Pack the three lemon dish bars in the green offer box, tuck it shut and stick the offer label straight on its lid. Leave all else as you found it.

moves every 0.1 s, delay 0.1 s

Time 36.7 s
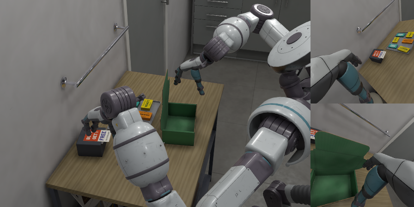C536 R537729600500600500424500566119t521486652i530630654m506630655e627680675 L454710490500600500575500434119t521514652i530370654m506370654e523731406

hold
R500498500e498507501 L500498500
R500492500e495515501 L501492500e500494500
R500485500e492518501 L501484500e500487500
R500477500e492514499 L501477499e500479500
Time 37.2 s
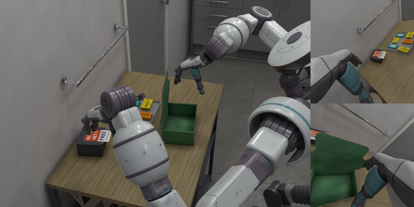C536 R536727600499600499425500566119t521486652i530630654m506630655e626682676 L454708490500600500575500434119t521514652i530370654m506370654e523730406

R501473499e492510497 L500473499e500474499
R501473499e494503496 L500473499e501473498
R500475500501500500500e495498496 L500474500e501474498
R500478501e496497496 L500478500e501477498
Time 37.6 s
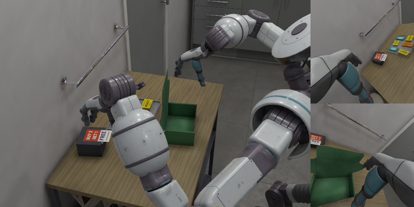C536 R537716600499600499424500566119t521486652i530630654m506630655e623686675 L454697490500600500575500434119t521514652i530370654m506370654e523720406

R499482500e497496497 L500481500e501481499
R500482500e498495497 L500481500e502481499
R500478499e497494496 L500478500501500501500e502478499
R500475499e496494495 L500474500e501474498
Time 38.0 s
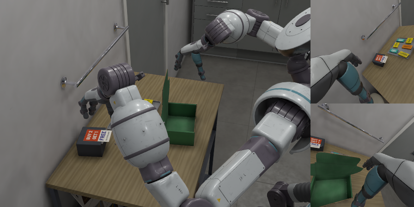C536 R537707600499600500424499566119t521486652i530630654m506630655e622684673 L454689490500600500575500434119t521514652i530370654m506370654e523711406

R500479500e497496495 L500479500500500500500e501478499
R500481501500500500500e498497495 L500480500e500478500
R499480501e497498494 L499480501e501478500
R499482500e496501493 L499481501e501479500
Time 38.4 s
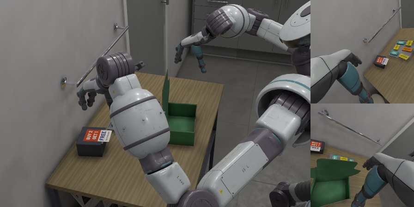C536 R537698600499600500424499565119t521486652i530630654m506630655e621682672 L454680490500600500575500434119t521514652i530370654m506370654e524702405

R500488499e497505493 L499488500e501486500
R500496500e497508495 Le501494501
R500501500500500499500 L499501500
hold
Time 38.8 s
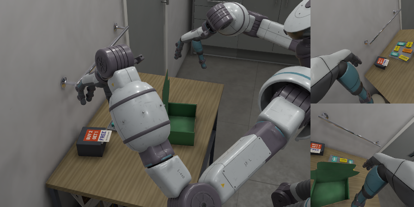C536 R537694600499600500424500565119t521486652i530630654m506630655e620684669 L454676490500600500575500434119t521514652i530370654m506370654e524695405

hold
R500498500 L501498500
hold
hold
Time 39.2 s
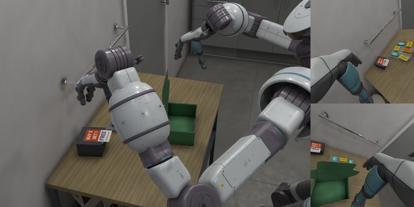C536 R537694600500600500424500565119t521486652i530630654m506630655e619685669 L454676491500600500575500434119t521514652i530370654m506370654e524696405

B500498502
B499495505
B499491509
B499488511
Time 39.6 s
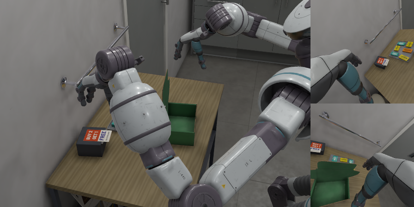C536 R536695600500600500424500565119t521486652i530630654m506630655e619685669 L455676489500600500576500435119t521514652i530370654m506370654e525696405

B499484514
B498482516
B498479520
B498477522
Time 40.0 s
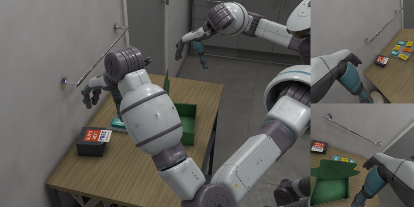C536 R538694599500600500421500562119t521486652i530630654m506630655e617684672 L461676486500600500578500438119t521514652i530370654m506370654e534696404

B498474525
B497471526
B497468529
B497467531
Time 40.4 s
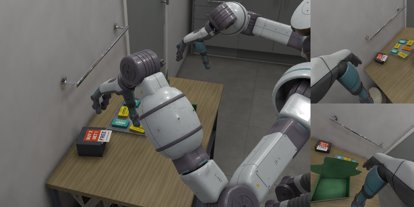C536 R540694598500600500417500556119t521486652i530630654m506630655e614684676 L471676479500600500582500443119t521514652i530370654m506370654e549696403

B498465533
B498463534
B497461535
B497460537
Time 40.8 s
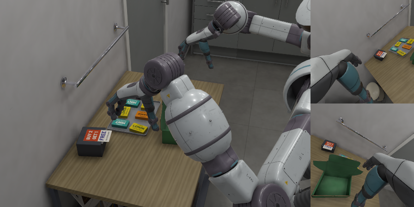C536 R543694597500600500412500548119t521486652i530630654m506630655e610684681 L485676472500600500587500451119t521514652i530370654m506370654e569696404

B497459538
B497459539
B497458539
B497457540
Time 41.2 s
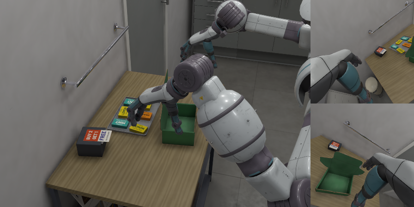C536 R546694596500600500408500538119t521486652i530630654m506630655e604684686 L503676466500600500592500461119t521514652i530370654m506370654e593696406

B497457540
B497457540
B497458539
B497458539
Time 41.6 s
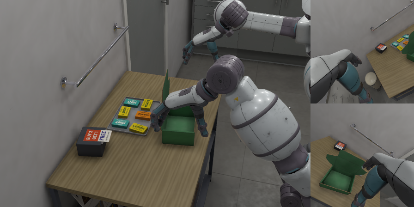C536 R550694595500600500404500528119t521486652i530630654m506630655e597684692 L521676461500600500596500472119t521514652i530370654m506370654e617696412

B497459538
B497460537
B497461536
B497463535
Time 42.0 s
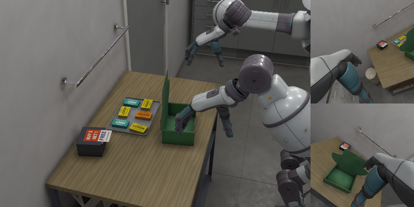C536 R553694595500600500402500517119t521486652i530630654m506630655e590684696 L539676458500600500598500482119t521514652i530370654m506370654e640696420

B497465533
B497467531
L499501499500500499500 B498468529
B498471527
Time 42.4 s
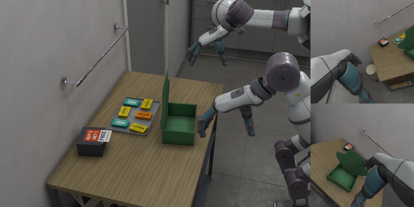C536 R556694595500600500400500508119t521486652i530630654m506630655e583684699 L555676458500600500600500491119t521514652i530370654m506370654e659696429

B498473525
L500500500 B498476522
B498479520
B498482517
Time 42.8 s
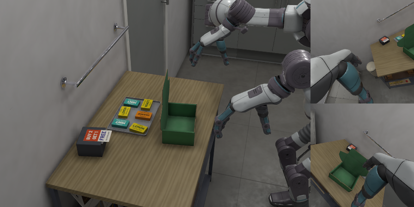C536 R558694595500600500400500501119t521486652i530630654m506630655e578684701 L566676458500600500600500498119t521514652i530370654m506370654e673695437

B498484515
B499487512
B499491509
B499494505
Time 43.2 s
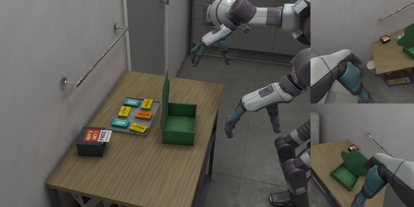C536 R560694595500600500400500497119t521486652i530630654m506630655e575684701 L573676459500600500600500502119t521514652i530370654m506370654e681695442

hold
hold
hold
R496500502t500501500i500499500m500499500e501495505
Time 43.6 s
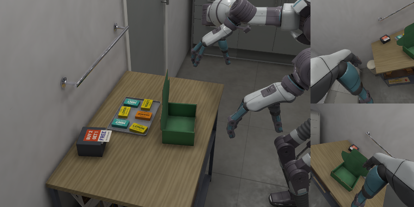C536 R560694595500600500400500497119t521486652i530630654m506630655e574684702 L574676459500600500600500503119t521514652i530370654m506370654e683695444

R490500506t500504501i500496501m500495500e503489512
R479499513500501500500t500507501i500493501m500492500e506479523
R469499519500502500500t500510501i500491501m500490500e510468532
R459501524500502500500t500511500i500490500m500489500e514463538
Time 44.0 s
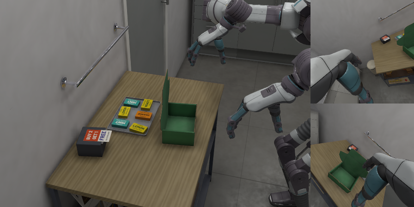C536 R554694598500600500400500498112t522492653i530624655m506624654e575680706 L574676459500600500600500503119t521514652i530370654m506370654e683695443

R453501527499502500500t500511500i500490500m500489500e514477533
R450503528499502500500t500511500i500490500m500489500e512494527
R449506527499502500500t500511500i500490500m500489500e509505520
R448509525500503501500t500511500i500489500m500489500e506507513
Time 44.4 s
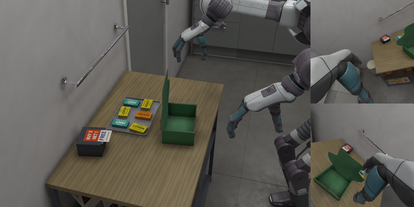C536 R536695609501600500400501500085t522505653i530611655m506611654e580671719 L574676459500600500600500503119t521514652i530370654m506370654e683695444

R448513523500503501500t500511500i500490500m500489500e504509509
R449517520500502501500t500510500i500489500m500490500e503510507
R450522517500502501500t500506500i500497500m500498500e501512503
R452528513500502501500t500498500m500499500e498518496
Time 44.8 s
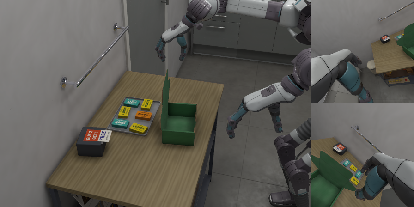C536 R515701618501600500400501504059t522518653i530598655m506598655e582673723 L574676459500600500600500503119t521514652i530370654m506370654e683695444

R453532509500503501500t500499500i500499500m500498500e496524491
R456536504499503501500i500499500m500499500
R458540501500503501500t501512499i500491499m500497499
R459542499500502501500t500501500i500498500m500499500
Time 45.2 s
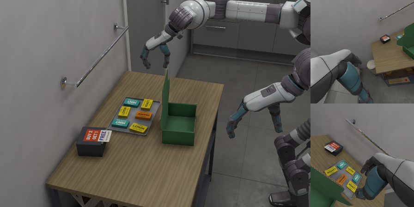C536 R497713622501600500400501507059t522518653i530597655m506597655e581681720 L574676459500600500600500503119t521514652i530370654m506370654e683695444

R460543497500502501500t500502500i500498500
R461543495500502501500i500502500e493517478
R462544494500503501500i500501500e493515476
R462544494e493517473
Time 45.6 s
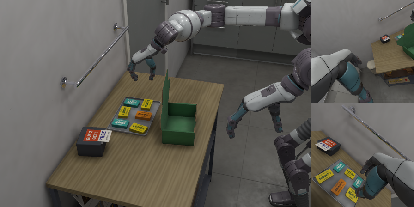C536 R481730621502600500401502510053t522521653i530594655m506596654e578689711 L574676459500600500600500503119t521514652i530370654m506370654e683695443

R463545494500503502500e494519472
R465547493e494519469
R467547493500503502500e495519468
R473544494e496519470
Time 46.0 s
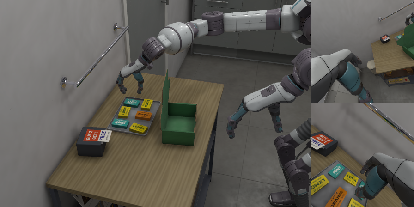C536 R466748620501600500401501514053t522521653i530595655m506596654e575695700 L574676459500600500600500503119t521514652i530370654m506370654e683695443

R479540496500502501500e498517475
R487529497e499512483
R493518498500501501500
R498508498
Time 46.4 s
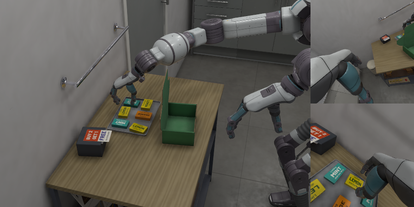C536 R458762618501600500401501516053t522521653i530595655m506596654e573701689 L574676459501600500600499503119t521514652i530370654m506370654e683695443

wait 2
R500500500
hold
R500502500
R500505499
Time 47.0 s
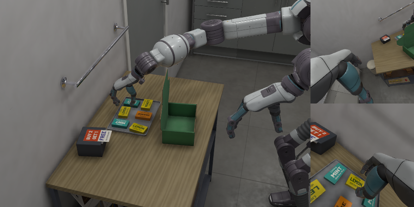C536 R458763618500600500401500517054t522521653i530595655m506596654e573702688 L574676459500600500600500503119t521514652i530370654m506370654e683695444

R499511497500501500500
R499517496
R499518496
R499513498
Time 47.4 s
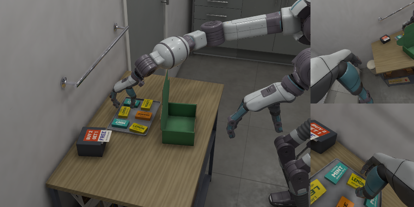C536 R458767617500600500402500518054t522521653i530595655m506596654e574704686 L574676459500600500600500503119t521514652i530370654m506370654e683695443

R499506499
R500504499
R504503499
R511502498
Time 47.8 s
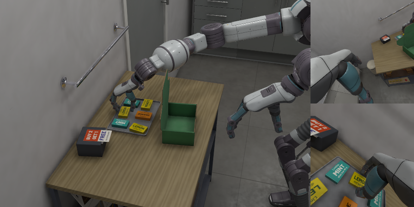C536 R457771617500600500402500518054t522521653i530595655m506596654e574706685 L574676459500600500600500503119t521514652i530370654m506370654e683695444

R513500499
R510500499
hold
R498500500
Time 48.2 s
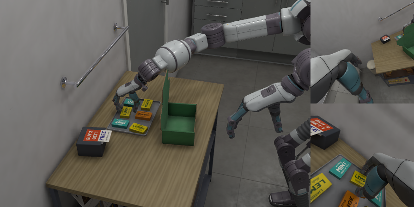C536 R461771616500600500402500518054t522521653i530595655m506596654e575707688 L574676459500600500600500503119t521514652i530370654m506370654e683695444

R496501500m500499500e499496497
R497505500
R499508500
R500510500
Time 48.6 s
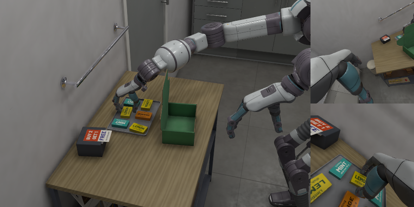C536 R461772616500600500402500518053t522521653i530595655m506595654e574707688 L574676459500600500600500503119t521514652i530370654m506370654e683695444

R500507500
R500504500
hold
hold
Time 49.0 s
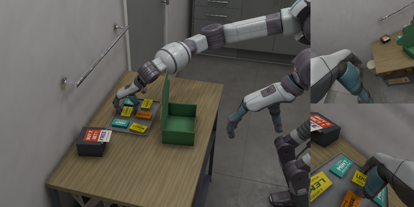C536 R461775616500600500402500518053t522521653i530595655m506595654e575708687 L574676459500600500600500503119t521514652i530370654m506370654e683695444

Rt500501500i500498500m500498500
Rt500505500i500495500m500495500
Ri500495500
Ri500495500m500495500
Rt499499500i500495500m500499500
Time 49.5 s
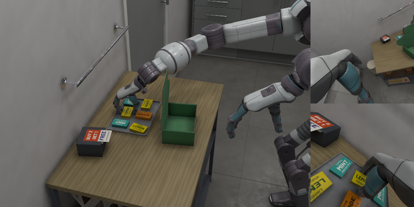C536 R461775616500600500402500518046t522524653i530591655m506591655e575708687 L574676459500600500600500503119t521514652i530370654m506370654e683695444

Rt500503500i500498500
Rt500508499i500496499m500498499
Rt501512498i500495499m500497499
hold
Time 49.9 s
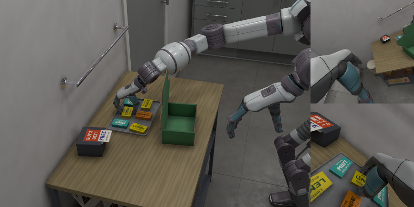C536 R461775616500600500402500518044t522525653i530589655m506590654e575708687 L574676459500600500600500503119t521514652i530370654m506370654e683695444

R499500501t501511498i500493499m500495499
hold
R499498500
R500494500
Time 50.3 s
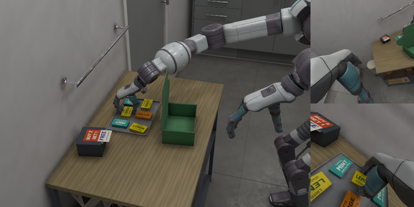C536 R460775616500600500402500518043t522526653i530589655m506590654e575708687 L574676459500600500600500503119t521514652i530370654m506370654e683695444

R501486502
R504479507500498500500
R509473517499495500500
R516472528499493500500e507488545
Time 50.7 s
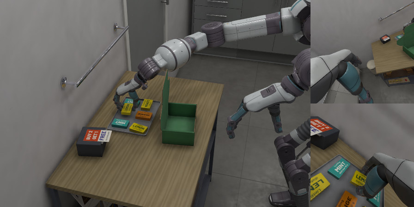C536 R461769618500600500401500516043t522526653i530589655m506590654e575706689 L574676459500600500600500503119t521514652i530370654m506370654e683695444

R523475538500491500500e513488557
R529479542500490499500e518491561
R535483543500489499500e523494563
R538483541500489499500e527493562
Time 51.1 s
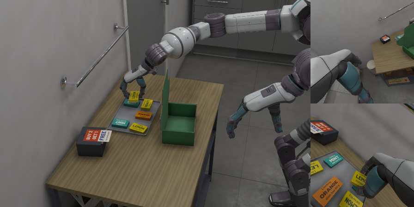C536 R471759632499600500400499504043t522526653i530589655m506590654e580702710 L574676459500600500600500502119t521514652i530370654m506370654e683695444

R543484536500488499500e529492558
R546483531499488499500e530492554
R550482525499488498500e531492549
R551481519500488498500e530490544
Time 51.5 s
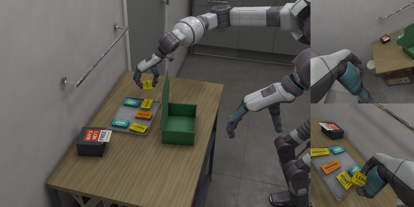C536 R489752646498600500401498488043t522526653i530589655m506590654e592700734 L574676459500600500600500503119t521514652i530370654m506370654e683695444

R553480512500487499500e529487539
R554481506500487499500
R555479500500487498500
R554480494500487498500
